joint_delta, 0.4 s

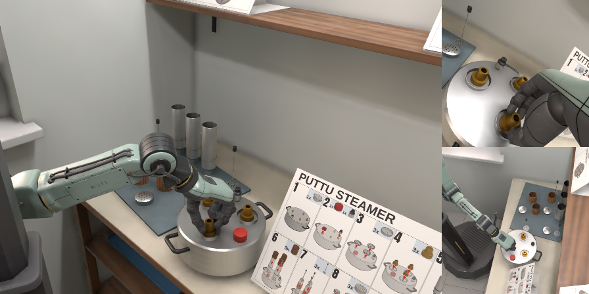R joints 102 -1 109 10 -72 -16, 31 -479 134, 0 0 -100, 7 -100 0, 20, tips 10 34 148, 31 74 149, 8 74 148, -13 51 67. Torso joints 827. Base. Camera -641 -213 752, 80 -35 -49, -38 -92 3

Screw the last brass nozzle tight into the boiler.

R510502497522495473499t500500500i500500500m500499500r500499501 B500500500
